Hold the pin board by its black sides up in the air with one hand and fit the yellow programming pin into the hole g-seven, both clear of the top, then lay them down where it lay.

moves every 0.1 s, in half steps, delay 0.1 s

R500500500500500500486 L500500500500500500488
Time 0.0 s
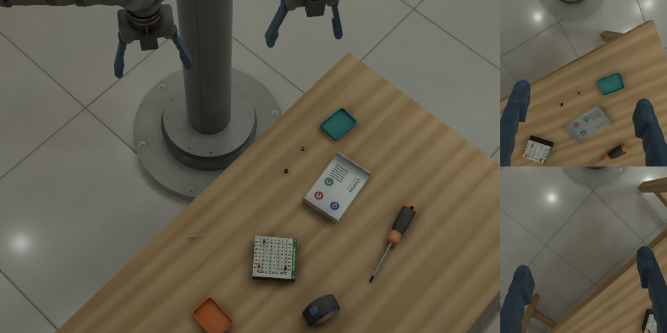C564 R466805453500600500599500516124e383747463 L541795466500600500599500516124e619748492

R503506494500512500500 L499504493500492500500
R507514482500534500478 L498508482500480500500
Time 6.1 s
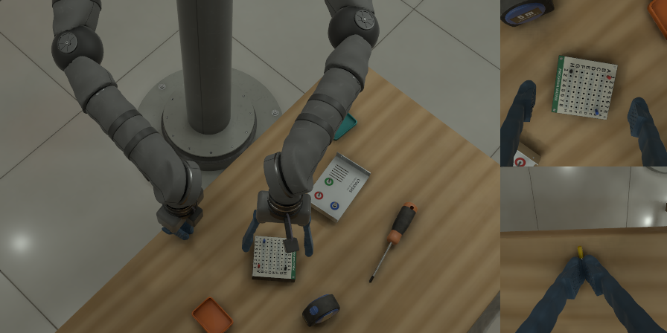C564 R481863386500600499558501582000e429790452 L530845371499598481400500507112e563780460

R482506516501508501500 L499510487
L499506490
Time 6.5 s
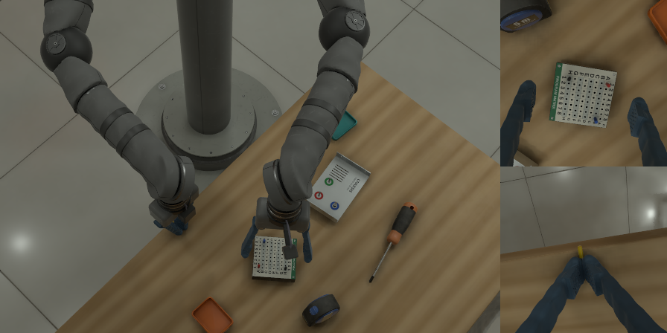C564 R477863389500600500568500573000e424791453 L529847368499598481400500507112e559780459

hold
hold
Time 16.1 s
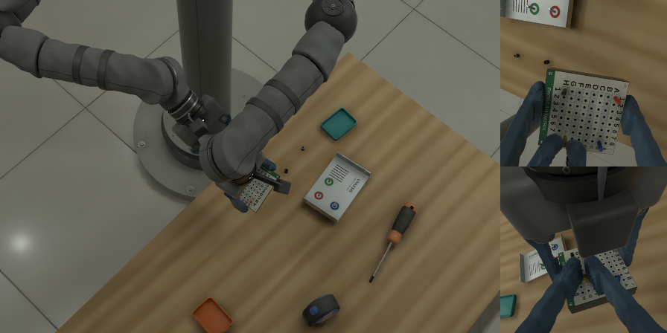C564 R514826405566561456431526433003e391785459 L518838402522595521445530422089e551769457

R501516504
R500516506
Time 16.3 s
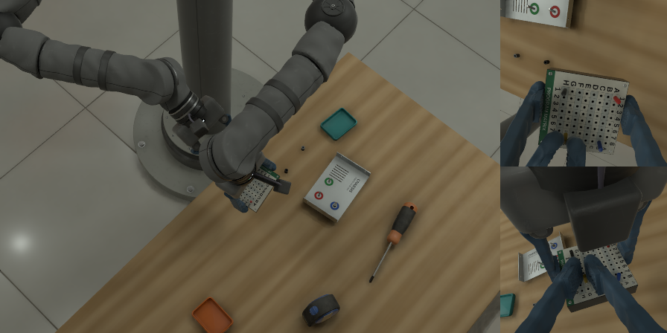C564 R514827405566561456431526432003e391786459 L518838402522595521445530422089e551769457

R500516506
R500516506
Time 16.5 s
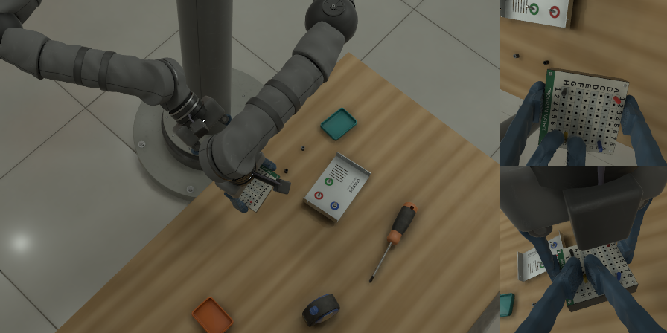C564 R514828406566561456431526432003e391786459 L518838403523595521445530422089e552769457

R501512504
hold
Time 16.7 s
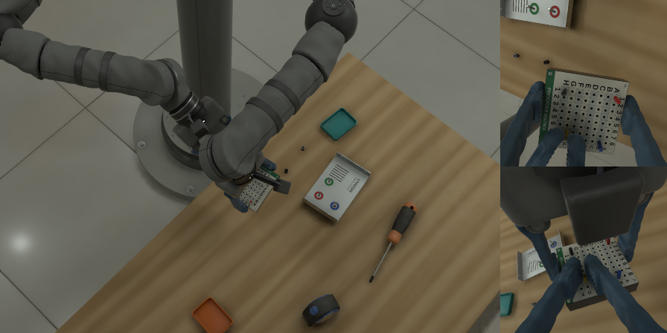C564 R514829406566561456431526432003e391787459 L518838403523595521445530422089e552769457

hold
R500504503
R500502500
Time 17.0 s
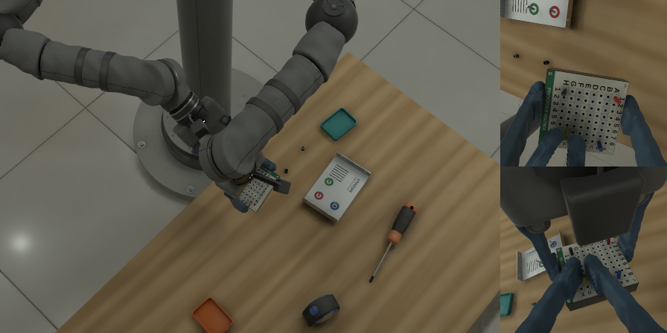C564 R514829406566561456431526432003e391787460 L518838403523595520445530422089e552769457

R500498500
R500498500
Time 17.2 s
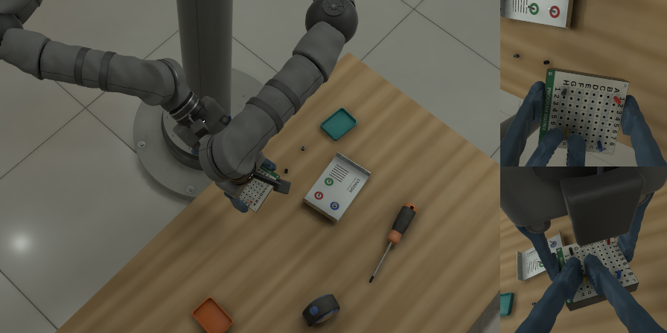C564 R514828406566561456431526432003e391787459 L518838402523595521445530422089e552769457

hold
R500500500
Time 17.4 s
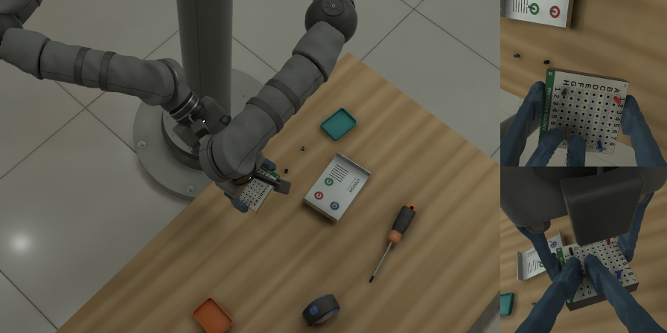C564 R514828406566561456431526432003e392787459 L518838402522595521445530422089e552769457

hold
hold
R500500500
R500498500
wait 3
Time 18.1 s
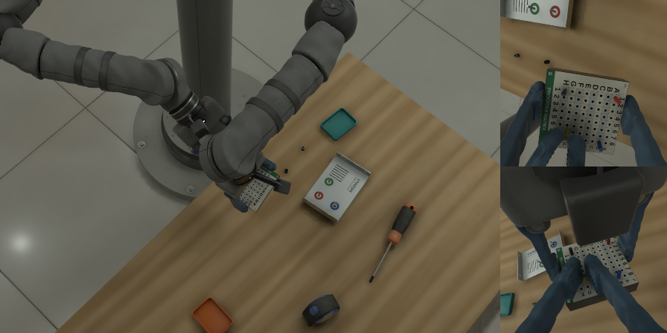C564 R514828406566561456431526433003e392787459 L518837402522595521445530422089e551769457

R500496497
hold
hold
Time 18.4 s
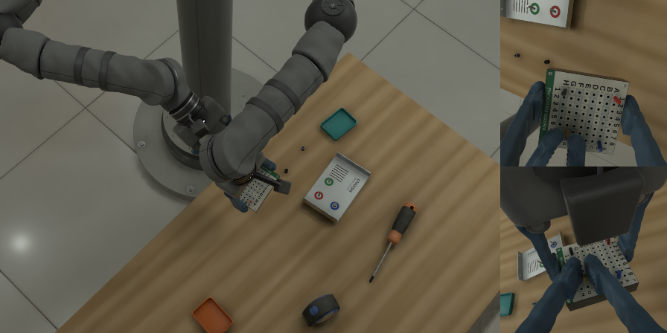C564 R514828406566561456431526433003e392786459 L518837402522595521445530422089e551769457

hold
R499496499500500500510
R500496500500500500507
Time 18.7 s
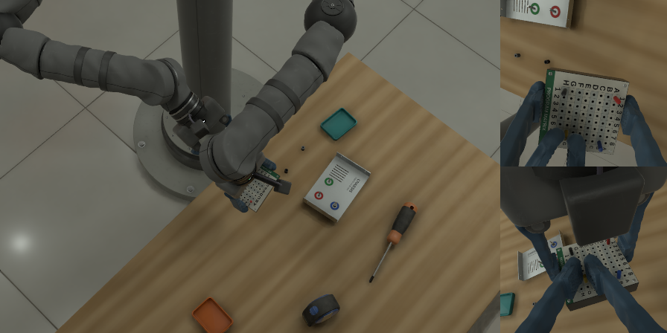C564 R514828406566561456431526433003e392786459 L518837402522595521445530422089e551769457

hold
hold
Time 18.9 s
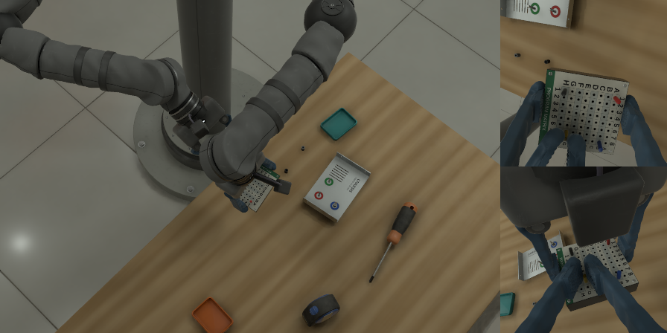C564 R514827405566561457431526433003e392786459 L518837402522595521445530422089e551769457

R500502500
hold
